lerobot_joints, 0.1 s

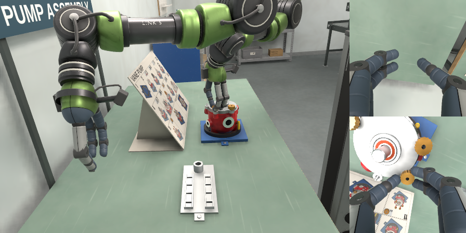R joints -59 15 76 -38 -103 -75, 375 140 978, 0 1 -100, -63 78 1, 17, tips 0 -20 144, 12 14 146, -12 14 146. L joints 31 32 62 -39 -84 -105, 561 587 1052, 0 0 -100, -27 96 0, 30, tips 0 24 145, 12 -23 147, -12 -23 146. Torso joints 842. Base. Camera 280 959 1319, 26 -87 -41, -97 -24 -9
{"right_j1.pos": -59.0, "right_j2.pos": 15.3, "right_j3.pos": 76.1, "right_j4.pos": -38.1, "right_j5.pos": -103.3, "right_j6.pos": -74.7, "right_grip.pos": 13, "right_thumb_x.pos": 0.0, "right_thumb_y.pos": -20.1, "right_thumb_z.pos": 144.4, "right_index_x.pos": 11.5, "right_index_y.pos": 14.0, "right_index_z.pos": 146.2, "right_middle_x.pos": -11.5, "right_middle_y.pos": 13.7, "right_middle_z.pos": 145.8, "left_j1.pos": 30.7, "left_j2.pos": 32.4, "left_j3.pos": 62.5, "left_j4.pos": -38.8, "left_j5.pos": -84.0, "left_j6.pos": -104.8, "left_grip.pos": 24, "left_thumb_x.pos": 0.0, "left_thumb_y.pos": 24.3, "left_thumb_z.pos": 145.2, "left_index_x.pos": 11.5, "left_index_y.pos": -22.8, "left_index_z.pos": 146.6, "left_middle_x.pos": -11.5, "left_middle_y.pos": -23.0, "left_middle_z.pos": 146.2, "t1.pos": 841.6, "forward.pos": 0.0, "left.pos": 0.0, "turn_left.pos": 0.0}

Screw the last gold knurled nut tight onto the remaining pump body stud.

{"right_j1.pos": -59.2, "right_j2.pos": 8.7, "right_j3.pos": 84.9, "right_j4.pos": -38.6, "right_j5.pos": -83.1, "right_j6.pos": -103.3, "right_grip.pos": 17, "right_thumb_x.pos": 0.0, "right_thumb_y.pos": -23.2, "right_thumb_z.pos": 144.4, "right_index_x.pos": 11.5, "right_index_y.pos": 16.3, "right_index_z.pos": 146.0, "right_middle_x.pos": -11.5, "right_middle_y.pos": 16.8, "right_middle_z.pos": 145.8, "left_j1.pos": 30.6, "left_j2.pos": 32.4, "left_j3.pos": 62.5, "left_j4.pos": -38.8, "left_j5.pos": -84.0, "left_j6.pos": -104.8, "left_grip.pos": 24, "left_thumb_x.pos": 0.0, "left_thumb_y.pos": 24.4, "left_thumb_z.pos": 145.2, "left_index_x.pos": 11.5, "left_index_y.pos": -22.6, "left_index_z.pos": 146.6, "left_middle_x.pos": -11.5, "left_middle_y.pos": -23.1, "left_middle_z.pos": 146.1, "t1.pos": 841.7, "forward.pos": -0.1, "left.pos": -0.1, "turn_left.pos": 0.0}
